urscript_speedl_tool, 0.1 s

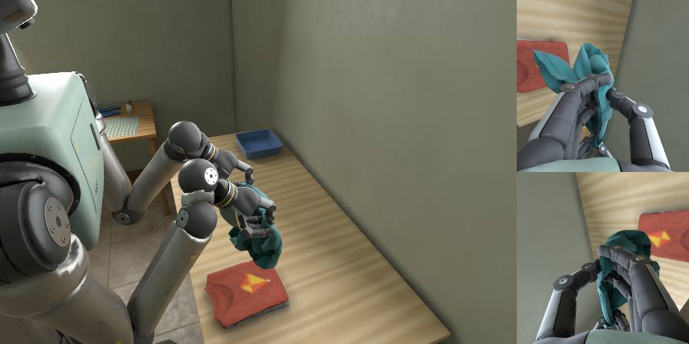R 23 516 527, 59 76 27, -73 64 -22, 0, tips 0 -6 143, 23 2 144, 0 12 148, -23 4 144. L -31 517 671, 61 77 17, 71 -63 32, 3, tips 0 10 146, 23 3 144, 0 -11 150, -23 0 147. Base. Camera 897, 0 57 82, 100 0 0

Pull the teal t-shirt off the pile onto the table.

speedl(in_tool([0.000, 0.000, 0.000, 0.00, 0.00, 0.00]), a=5) # right
rq_move(255) # right
set_thumb([0.000, 0.000, 0.000]) # right
set_index([0.000, 0.000, 0.000]) # right
set_middle([0.000, 0.000, 0.000]) # right
set_ring([0.000, 0.000, 0.000]) # right
speedl(in_tool([0.000, 0.000, 0.000, 0.00, 0.00, 0.00]), a=5) # left
rq_move(255) # left
set_thumb([0.000, 0.000, 0.000]) # left
set_index([0.000, 0.000, 0.000]) # left
set_middle([0.000, 0.000, 0.000]) # left
set_ring([0.000, 0.000, 0.000]) # left
set_base([0.024, 0.098, 0.00])
